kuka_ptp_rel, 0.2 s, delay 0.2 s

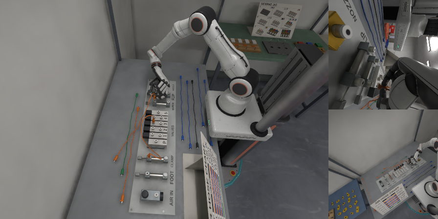R joints 34 49 94 0 116 97, 511 -72 89, 40 75 -53, -87 49 4, 0, tips 24 50 154, 26 78 156, 9 64 89, -14 61 79, -31 59 72. Torso joints 558. Base. Camera 460 617 903, -2 -60 -80, -100 -5 6

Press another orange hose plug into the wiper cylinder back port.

PTP_REL {A1 0.03, A2 0.59, A3 -0.21, A4 0.19, A5 -0.42, A6 -0.02}
